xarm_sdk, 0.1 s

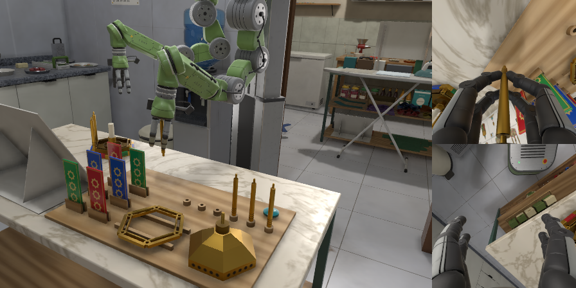R 451 -284 1001, 0 0 -100, 0 100 0, 126, tips 18 -74 147, 18 74 147, -18 74 147, -18 -74 147. L 459 347 948, 17 -5 -98, 33 94 1, 4, tips 19 10 145, 18 -10 146, -18 -5 145, -18 4 145. Base. Camera 716 1288 1315, -41 -84 -35, -90 43 3
right.set_servo_cartesian([451.3, -284.3, 1000.7, -180.0, -0.1, 180.0])
right.set_gripper_position(850)
right.move_thumb(18.4, -73.8, 146.7)
right.move_index(18.4, 73.7, 146.7)
right.move_middle(-18.4, 73.7, 146.7)
right.move_ring(-18.4, -73.6, 146.7)
left.set_servo_cartesian([458.6, 346.8, 948.3, 179.5, 10.0, 160.7])
left.set_gripper_position(27)
left.move_thumb(19.0, 9.9, 145.3)
left.move_index(18.4, -10.0, 146.0)
left.move_middle(-18.4, -5.3, 144.9)
left.move_ring(-18.4, 3.8, 145.0)
base.move(0.0, 0.0, 0.0)

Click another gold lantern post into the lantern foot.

right.set_servo_cartesian([451.2, -284.3, 1000.8, -180.0, -0.1, 180.0])
left.set_servo_cartesian([472.4, 292.9, 952.7, 180.0, 10.1, 161.7])
left.set_gripper_position(0)
left.move_thumb(18.9, -19.6, 126.7)
left.move_index(18.4, 32.9, 114.1)
left.move_middle(-18.4, 33.4, 114.1)
left.move_ring(-18.4, -35.0, 113.2)
base.move(-0.1, 0.0, 0.0)
